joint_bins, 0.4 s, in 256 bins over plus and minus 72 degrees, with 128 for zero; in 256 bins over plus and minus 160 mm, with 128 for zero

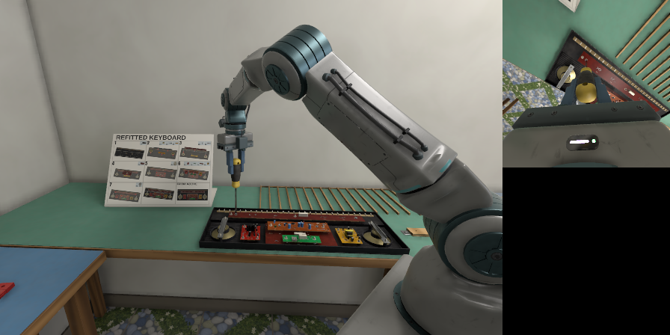R joints -27 46 -49 76 35 74 -20, 657 -8 192, -1 0 -100, -6 -100 0, 31. Torso joints 493. Base. Camera 45 465 445, 71 -63 -30, -66 -75 1

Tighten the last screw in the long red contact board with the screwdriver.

122 134 112 129 143 133 209 52 128 128 128 128
